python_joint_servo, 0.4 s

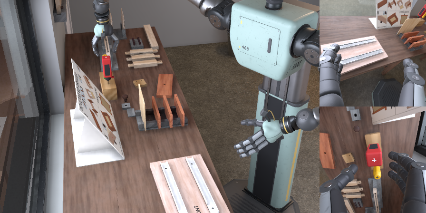R joints -18 116 -10 72 -70 32 113, 380 -716 263, -1 0 -100, 84 -55 -1, 66, tips 0 -41 145, 23 40 147, 0 42 146, -23 41 146. L joints -16 47 23 138 -67 3 157, 419 184 251, 46 -75 -48, -81 -57 12, 126, tips 0 76 145, 23 -74 147, 0 -74 147, -23 -74 147. Torso joints 786. Base. Camera 1460 939 1204, -55 -63 -55, -75 66 -2
right.servo_j([-0.313, 2.023, -0.173, 1.260, -1.220, 0.562, 1.972])
right.gripper.move(0.066)
right.move_thumb(0.000, -0.041, 0.145)
right.move_index(0.023, 0.040, 0.147)
right.move_middle(0.000, 0.042, 0.146)
right.move_ring(-0.023, 0.041, 0.146)
left.servo_j([-0.286, 0.818, 0.405, 2.410, -1.163, 0.046, 2.738])
left.gripper.move(0.126)
left.move_thumb(0.000, 0.076, 0.145)
left.move_index(0.023, -0.074, 0.147)
left.move_middle(0.000, -0.074, 0.147)
left.move_ring(-0.023, -0.074, 0.147)
torso.move(0.786)
base.move(0.000, 0.000, 0.000)

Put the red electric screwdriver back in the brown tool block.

right.servo_j([-0.094, 2.124, -0.336, 1.446, -1.217, 0.602, 2.062])
right.gripper.move(0.064)
right.move_thumb(0.000, -0.042, 0.145)
right.move_middle(0.000, 0.040, 0.146)
right.move_ring(-0.023, 0.040, 0.146)
left.servo_j([-0.284, 0.819, 0.401, 2.410, -1.163, 0.044, 2.739])
